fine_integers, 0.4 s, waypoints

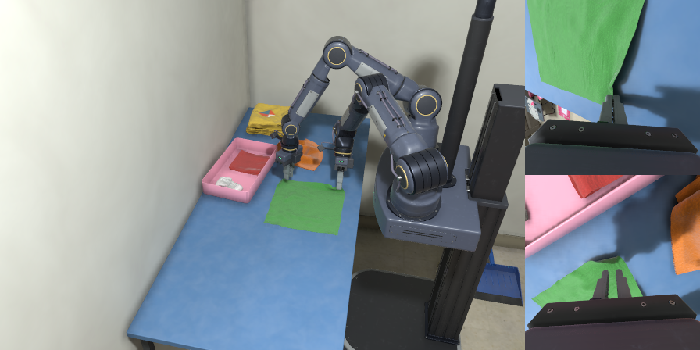R 513 -132 47, 2 5 -100, -47 -88 -6, 13. L 311 -141 20, -2 44 -90, 4 -90 -44, 2. Base. Camera 190 1301 1159, 23 -76 -60, -96 -26 -3
51308,-13243,4728,-29954,7409,-146,1283,31112,-14054,1999,-26857,-588,94,166,0,0,0

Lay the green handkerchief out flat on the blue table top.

51212,-12804,3746,-30020,8895,-53,1283,31131,-14289,1905,-26850,-594,96,0,-7,2,5
